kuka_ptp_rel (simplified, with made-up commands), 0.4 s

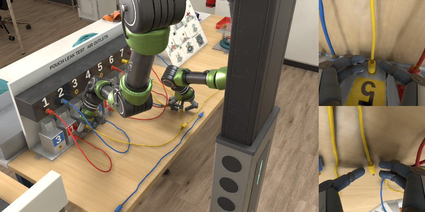R joints 4 -21 96 -28 -98 -19, 294 -314 9, 25 -22 -94, 90 42 14, 28, tips 0 -23 129, 12 22 131, -12 22 130. L joints -28 18 57 -36 -79 -51, 559 35 24, 26 -16 -95, 7 99 -14, 28, tips 0 23 130, 12 -22 131, -12 -22 131. Torso joints 827. Base. Camera -337 838 971, 45 -68 -58, -85 -53 -2

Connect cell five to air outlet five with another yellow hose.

R: PTP_REL {A1 -0.05, A2 0.09, A3 -0.61, A4 -0.52, A5 1.08, A6 -1.27}
R: GRIP(27.8)
L: PTP_REL {A1 0.01, A2 0.05, A3 -0.09, A4 0.00, A5 0.03, A6 0.01}
L: GRIP(28.1)
